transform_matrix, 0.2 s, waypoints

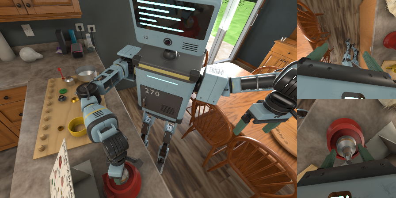R 528 -14 147, 7 5 -100, 94 33 8, 68. L 271 403 388, 0 0 -100, 49 -87 0, 110. Base. Camera 694 145 797, -68 -24 -69, -39 92 6
right matrix: -0.333 0.940 0.069 0.528 0.943 0.330 0.051 -0.014 0.025 0.082 -0.996 0.147; gripper: 0.068
left matrix: 0.874 0.485 0.003 0.271 0.485 -0.874 0.004 0.403 0.004 -0.002 -1.000 0.388; gripper: 0.110
base: 0.000 0.000 0.000

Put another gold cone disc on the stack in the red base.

right matrix: -0.333 0.940 0.069 0.528 0.943 0.330 0.051 -0.014 0.025 0.082 -0.996 0.155
